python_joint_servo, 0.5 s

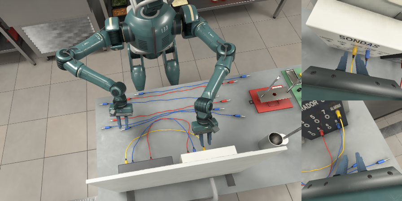R joints 115 48 -117 109 -111 66 -104, 552 -234 118, 57 -9 -82, -15 -99 0, 24. L joints 100 21 -102 61 -104 61 -132, 709 154 126, 58 2 -81, 3 -100 0, 24. Torso joints 286. Base. Camera 949 -76 1125, -46 0 -89, 15 99 -7
right.servo_j([2.015, 0.839, -2.040, 1.909, -1.938, 1.146, -1.821])
right.gripper.move(0.024)
left.servo_j([1.741, 0.371, -1.779, 1.072, -1.811, 1.072, -2.301])
left.gripper.move(0.024)
torso.move(0.286)
base.move(0.000, 0.000, 0.000)

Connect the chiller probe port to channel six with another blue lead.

right.servo_j([1.973, 0.692, -2.038, 1.852, -1.956, 1.357, -1.412])
left.servo_j([1.839, 0.516, -1.858, 1.314, -1.873, 1.227, -1.948])
